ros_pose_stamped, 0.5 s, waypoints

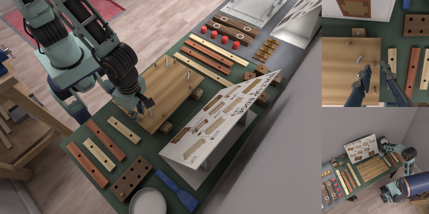R 448 67 118, 0 0 -100, 40 -92 0, 26. Base. Camera 751 -44 706, -40 29 -87, 66 75 -5
pose: {position: {x: 0.4484, y: 0.0672, z: 0.1175}, orientation: {x: 0.979, y: 0.204, z: 0.000, w: 0.001}}
gripper: {position: 0.0260}
base: {forward: 0.0000, left: 0.0000, turn_left: 0.000}

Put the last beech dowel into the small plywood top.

pose: {position: {x: 0.4910, y: 0.0119, z: 0.1362}, orientation: {x: 0.986, y: 0.169, z: 0.001, w: 0.002}}
